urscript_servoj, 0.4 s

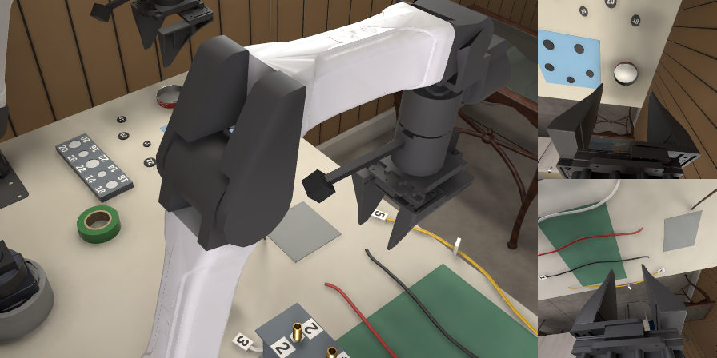R joints 2 18 78 81 87 2, 378 -279 144, 4 5 -100, 0 100 5, 45. L joints 1 21 80 76 90 -1, 396 296 113, 5 1 -100, 4 100 1, 75. Camera -7 -577 649, 45 59 -67, 79 -61 -1
servoj([0.0334, 0.3108, 1.3678, 1.4170, 1.5209, 0.0359]) # right
rq_move(102) # right
servoj([0.0178, 0.3747, 1.4015, 1.3183, 1.5769, -0.0254]) # left
rq_move(0) # left

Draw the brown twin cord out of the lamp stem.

servoj([0.2112, 0.0087, 1.5160, 1.4067, 1.5247, 0.0627]) # right
